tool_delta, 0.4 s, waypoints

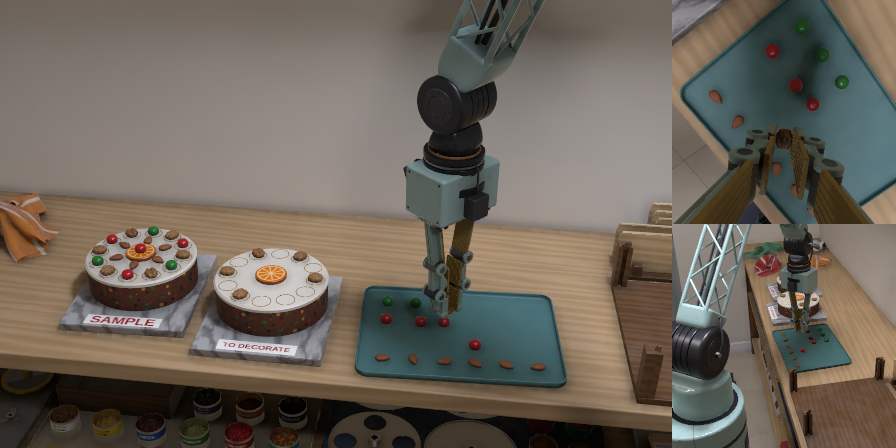R 175 790 1191, 1 100 0, 78 -1 62, 19. Camera 883, 0 48 88, 100 0 0

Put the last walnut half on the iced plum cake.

R601396467501501519497
